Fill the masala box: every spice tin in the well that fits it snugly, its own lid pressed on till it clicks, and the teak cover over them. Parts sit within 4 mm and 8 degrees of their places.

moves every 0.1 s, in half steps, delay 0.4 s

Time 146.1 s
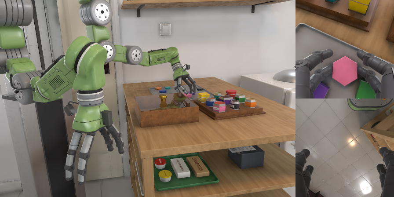C516 R462573376500600500548501588126t518426647i518574647m482574647r482426647e405534423 L548581573532582452417500444044t518529647i518470647m482468647r482533647e470524552

L529488403498494499500t500501500i500498500m500503499r500496499
L530496401498494499500m500504499
L528498402498494499500t500501500
L528498402498494499500
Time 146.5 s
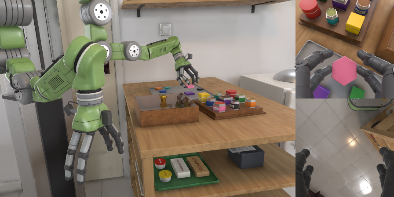C516 R461573376500600500548501588126t518426647i518574647m482574647r482426647e405534423 L551567564533582453418500443044t518530646i518471647m482468647r482532647e469519547

L528496402498496499500
L529496400500496500500m500505499
L530498401500494500500
L529498403498494499500r500496499
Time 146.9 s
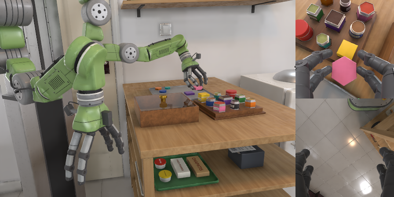C516 R461573376500600500548501588126t518426647i518574647m482574647r482426647e405534423 L558566543535582455421500439046t518531646i518469647m482467647r482531647e467521537

L529500403498494499500m500505499
L527502408499494497500e513510473
L523506416499494497500e512510475
L517508437m500505499e512506479
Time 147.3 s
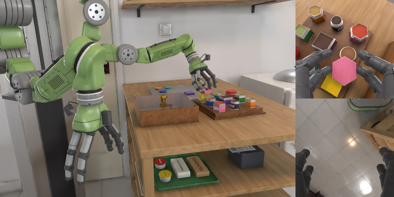C516 R461573376500600500548500588126t518426647i518574647m482574647r482426647e405534423 L565565522536582456423500436046t518531647i518469647m482468647r482532647e468522530

L511506459500498500500r500496498e511502487
L503506479500498500500e505502494
Le501502498
hold
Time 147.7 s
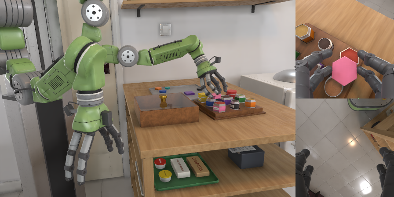C516 R461573376500600500548500588126t518426647i518574647m482574647r482426647e405535423 L571567502539582458426500432046t518531647i518469647m482468646r482532647e470523524

Lr500495500
Lm500505500
hold
L502506501
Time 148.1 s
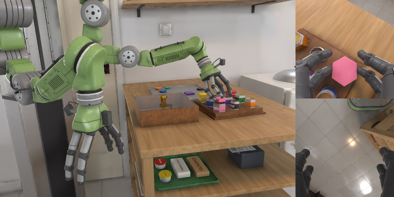C516 R461573376500600500548500588126t518426647i518574647m482574647r482426647e405535423 L573568496539582458427500431046t518531647i518469647m482468646r482532646e471523523

L504514502500498500500m500506499
L501516503
L497514501
L497514501r500494500
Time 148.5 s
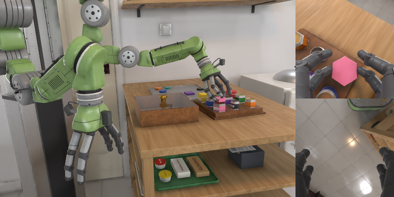C516 R461573376500600500548500588126t518426647i518574647m482574647r482426647e405535423 L573568497539582458427500432046t518531647i518469647m482468647r482532646e471524523

L497512501t500502500i500498500m500503499r500496500
L498506499t500508500i500492500m500497499r500503500
Lt500509500i500491500m500493500r500505500
Lm500492500r500507500
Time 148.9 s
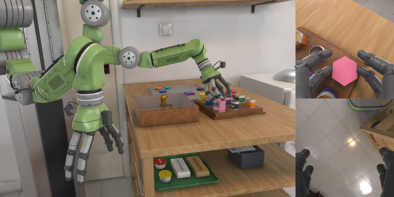C516 R461573376500600500548500588126t518426647i518574647m482574647r482426647e405535423 L574571497539582458428500431046t518531647i518469647m482469647r482532646e472525523

Lr500506500
Lm500496500
L497496501
L497486501
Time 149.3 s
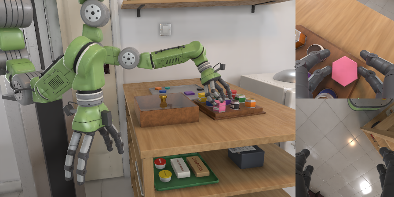C516 R461573376500600500548500588126t518426647i518574647m482574647r482426647e405535423 L573573497539582459428500431058t518537647i518463647m482466646r482534647e472525523

L497476501t500498500i500502500m500502500r500498500
L497472501t500492500i500508500m500508500r500492500
L497474501t500488500i500512500m500512500r500488500
L498484499t500488500i500512500m500512500r500488500
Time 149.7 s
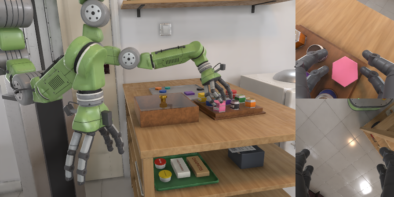C516 R461573376500600500548500588126t518426647i518574647m482574647r482426647e405535423 L574573497540582458428500431064t518540647i518460647m482460646r482540647e471525523

Lt500489500i500512500m500512500r500488500
Lt500491498i500513497m500512497r500487497
Lt500499500i500502500m500501500r500498500
Lt500499500i500502500m500501500r500498500
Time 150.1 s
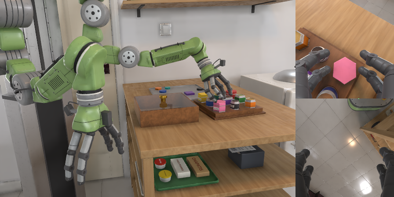C516 R461573376500600500548500588126t518426647i518574647m482574647r482426647e405535423 L573568497540582458428500431051t518533647i518466647m482466646r482534647e471524523

Lt500487496i500518494m500518495r500482494
Lt500499500i500501500m500500501r500500501
Li500496501m500497501r500504501
L497500501i500490503
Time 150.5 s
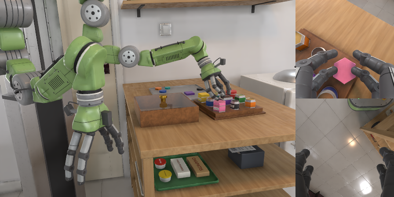C516 R461573376500600500548500588126t518426647i518574647m482574647r482426647e405535423 L573568497540582458428500431027t518522646i518479646m482479645r482521645e472523523

L497508501
L495518502
L495522502
L496526503
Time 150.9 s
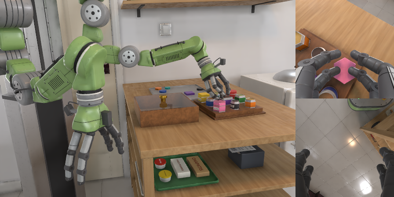C516 R461573376500600500548500588126t518426647i518574647m482574647r482426647e405535423 L573568497540582458428500431016t518517645i518486644m482484645r482515645e472523523

L496536503m500500501r500500501
L495544502
L495544502501500503500
Lr500500502
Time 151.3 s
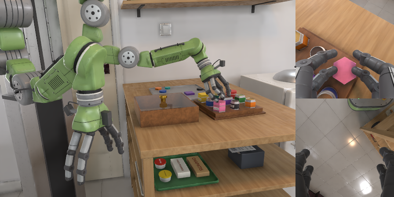C516 R461573376500600500548500588126t518426647i518574647m482574647r482426647e405535423 L573569497540582458428500431028t518522646i518478646m482478646r482522646e471524523

Lm500500502
hold
L496540503m500499502r500500503
L497522501m500499502
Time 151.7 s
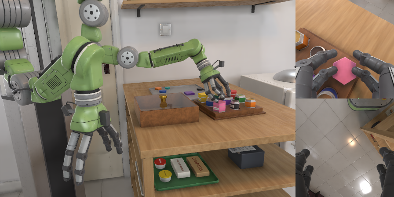C516 R460573376500600500548500588126t518426647i518574647m482574647r482426647e405535423 L573570497542581458428501431028t518522646i518478646m482478646r482522645e471525523

L497502501t500503500i500496500m500495502r500504503
L500490500t500509500i500491500m500489501r500512502
L499480502t500514500i500486500m500481500r500521501
L493472519498494499500r500520500
L486472542500488500500m500493499r500508499
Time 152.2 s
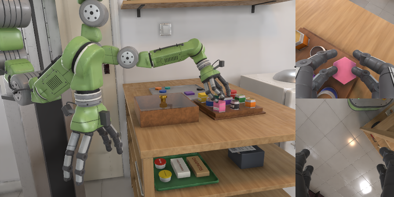C516 R461573376500600500548500588126t518426647i518574647m482574647r482426647e405535423 L573569497541581459428501431028t518522646i518478646m482478646r482521646e471525523

L482480569501480498500m500500499r500500498
L480488591501474498500r500496499
L480496604500470500500i500499500
L481498608500470500500
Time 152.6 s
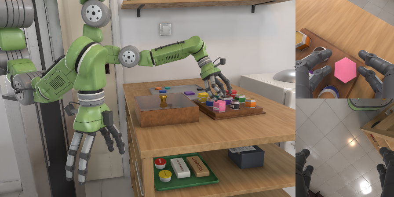C516 R462573376499600500548501588126t518426647i518574647m482574647r482426647e405535423 L573567498540582459429500430052t518535646i518466647m482463647r482538648e471523523

L480500610500468500500
L478498609500468500500
L479498608502468501500
L479500608502468501500
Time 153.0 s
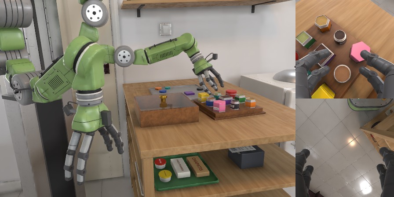C516 R461573376500600500548500588126t518426647i518574647m482574647r482426647e405535423 L570564516547582467443500418057t518537646i518464646m482462646r482537647e464523526

L479500608500470500500
L478500609500470500500
L478502609502468501500
L479508608502468501500
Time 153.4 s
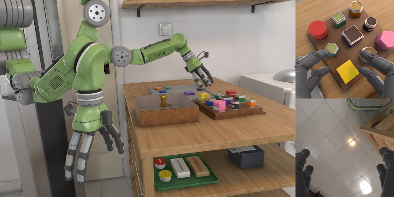C516 R461573376500600500548500588126t518426647i518574647m482574647r482426647e405535423 L566564540554582478463500407057t518537646i518463646m482463646r482537647e460523530

L478520605502468501500
L479532603503470499500
L480546591503474499500
L484556579500476500500
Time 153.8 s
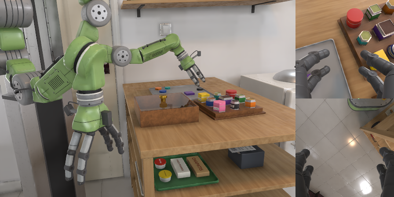C516 R461573376500600500548500588126t518426647i518574647m482574647r482426647e405535423 L562564564557582491485499401057t518537646i518463646m482463646r482537647e459523534

L487552558500482500500
L491538536503488499500
L494522517
hold
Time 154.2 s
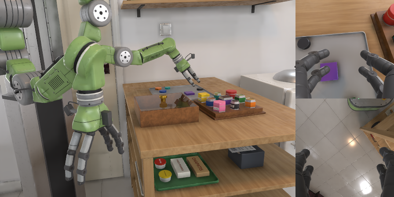C516 R461573376500600500548500588126t518426647i518574647m482574647r482426647e405535423 L558571586557582503506500400057t518537646i518463646m482463646r482537647e459525539

hold
hold
hold
hold
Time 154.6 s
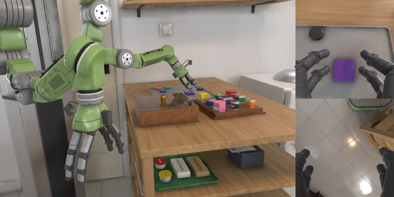C516 R461573376500600500548500588126t518426647i518574647m482574647r482426647e405535423 L556580596557582509516500401057t518537646i518463646m482463646r482537647e460528541

L498512499500498500500
L499524497
L497528496
L496524498
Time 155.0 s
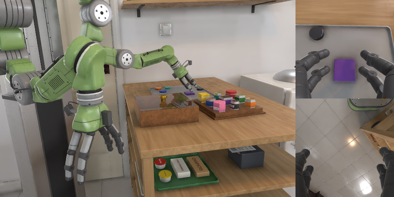C516 R461573376500600500548500588126t518426647i518574647m482574647r482426647e405535423 L556580595557582509516500401057t518537646i518463646m482463646r482537647e460528541

hold
L497504501
hold
Lt500498500i500503500m500503500r500497500
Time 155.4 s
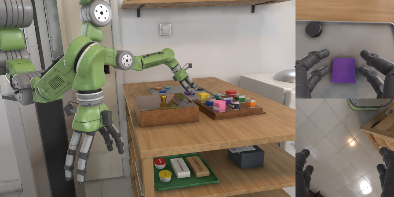C516 R461573376500600500548500588126t518426647i518574647m482574647r482426647e405535423 L556585595557582510517500401057t518537646i518463646m482463646r482537647e460529541

Lt500495500i500505500m500505500r500495500
hold
Lt500496500i500505500m500505500
Lt500496500i500504500m500505500r500495500
Lr500495500
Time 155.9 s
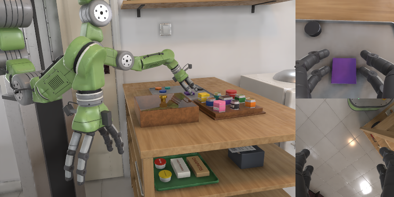C516 R461573376500600500548500588126t518426647i518574647m482574647r482426647e405535423 L556585595557582510517500401057t518536646i518464646m482463646r482537646e460530541

Lr500495500
Lr500495500
L496500500t500498499i500504499m500504499
L496480500t500493499i500511498m500511498r500489498
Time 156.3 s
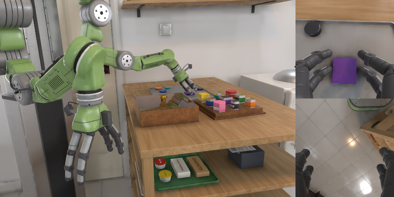C516 R461573376500600500548500588126t518426647i518574647m482574647r482426647e405535423 L556585595557582510517500401045t518531646i518469647m482468646r482535647e460530541

L498452499t500488497i500518495m500519495r500482495
L505422489t500503501i500496501m500501500r500496500
L510410471
L524426443500498500500t500508502r500496500
L535456415i500495501r500495500
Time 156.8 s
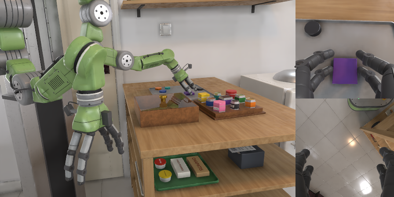C516 R461573376500600500548500588126t518426647i518574647m482574647r482426647e405535423 L556584595557582510517500401036t518527646i518474646m482470646r482532647e460529541

L542480400500498500500m500503500
L544494397t500502500i500498500m500502500
L544498397498498499500
L545496398498498499500r500497499
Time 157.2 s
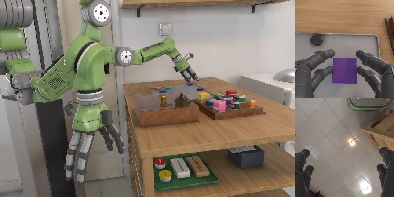C516 R461573376500600500548501588126t518426647i518574647m482574647r482426647e405535423 L559568589557582510517500402040t518528646i518472646m482469647r482532647e460524539

L544496397500498500500m500503500
L544498397500498500500m500504500
L544498397498498499500r500497499
L543500398498498499500m500504499
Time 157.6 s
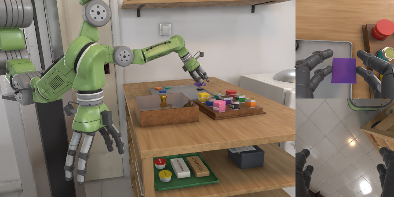C516 R461573376500600500548501588126t518426647i518574647m482574647r482426647e405535423 L568566567556582511519500402044t518530646i518470647m482468647r482531647e462523532

L542502400m500504499
L538506407
L528508429500498500500m500504499
L519508452
